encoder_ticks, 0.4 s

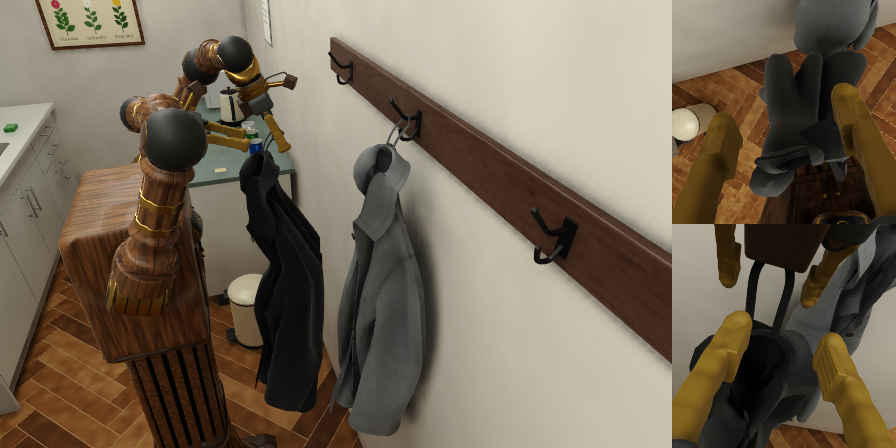R joints 158 13 101 123 -85 -100 111, 282 5 1616, 93 0 -37, 0 -100 0, 46. L joints 146 16 89 90 122 98 76, 373 22 1598, 38 0 -93, 0 -100 0, 65. Torso joints 678. Camera 213 -944 2003, 24 80 -55, 96 -30 0
3844,2195,3199,3448,1079,916,3305,46,3709,2230,3059,3075,3434,3158,2912,65,678

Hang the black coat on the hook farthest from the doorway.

3835,2430,3243,3626,1131,907,3252,46,3758,2364,3064,3184,3373,3161,2883,56,679
